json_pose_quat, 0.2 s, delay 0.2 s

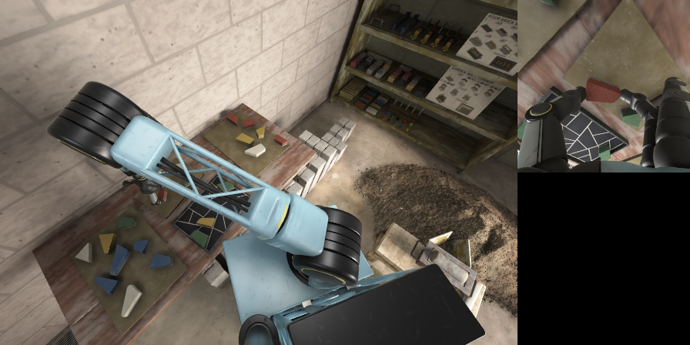R 583 487 92, 3 -1 -100, 99 -16 3, 56, tips 0 -41 176, 30 109 170, 0 38 178, -30 105 172. Base. Camera 5 183 1024, 49 -17 -85, -32 -95 0
{"arm": {"position": [0.583, 0.487, 0.092], "rotation": [0.011, 0.763, 0.646, 0.009], "gripper": 0.056, "thumb": [0.000, -0.041, 0.176], "index": [0.030, 0.109, 0.170], "middle": [0.000, 0.038, 0.178], "ring": [-0.030, 0.105, 0.172]}, "base": [0.000, 0.000, 0.000]}

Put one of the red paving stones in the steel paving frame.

{"arm": {"position": [0.508, 0.433, 0.104], "rotation": [0.008, 0.601, 0.799, 0.007], "gripper": 0.042, "thumb": [0.000, -0.025, 0.172], "index": [0.030, 0.108, 0.170], "middle": [0.000, 0.014, 0.171], "ring": [-0.030, 0.099, 0.175]}}
